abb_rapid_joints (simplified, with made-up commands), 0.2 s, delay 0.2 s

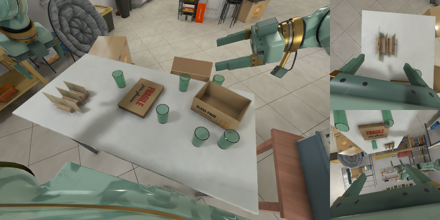R joints 80 41 -58 100 139 -70 -23, 502 -48 1133, 0 91 -42, -100 0 0, 110. L joints 106 86 -86 115 122 -133 -33, 401 511 1059, 10 36 -93, 96 -28 -1, 110. Torso joints 308. Base. Head 15 56. Camera 145 16 1332, 55 15 -82, 26 -97 0
T_ROB_R: MoveAbsJ [79.5,41.4,-57.6,99.5,138.6,-69.5,-22.9], v10, fine, tool0;
T_ROB_R: g_MoveTo 110.0;
T_ROB_L: MoveAbsJ [106.1,86.2,-85.8,114.7,122.4,-132.5,-33.4], v10, fine, tool0;
T_ROB_L: g_MoveTo 110.0;
Set_torso [307.7];
Set_base [0.0,0.0,0.0];
Set_head [15.0,55.6];

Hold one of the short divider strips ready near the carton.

T_ROB_R: MoveAbsJ [79.3,42.0,-57.3,100.0,138.9,-69.5,-23.0], v60, fine, tool0;
T_ROB_L: MoveAbsJ [106.4,86.3,-85.7,115.3,123.2,-133.4,-32.4], v200, fine, tool0;
Set_base [28.0,54.8,-5.6];
